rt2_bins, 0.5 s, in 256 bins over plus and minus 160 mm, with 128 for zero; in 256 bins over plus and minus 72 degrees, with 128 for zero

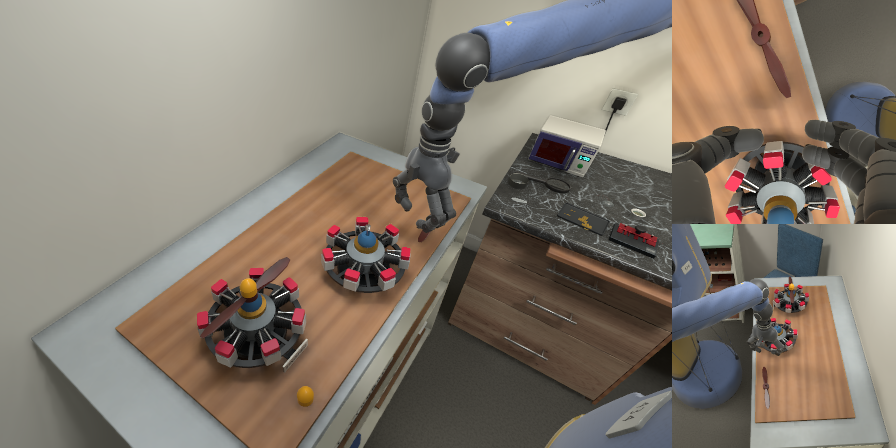R 607 -330 111, 1 2 -100, -98 18 -1, 43, tips 0 -34 159, 15 31 160, -15 32 160. Base. Camera 249 267 672, 54 -51 -66, -66 -75 4

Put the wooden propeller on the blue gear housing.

0 140 52 103 128 129 162 184 128 128 128 128 128 128 128 128 128 128 128 128
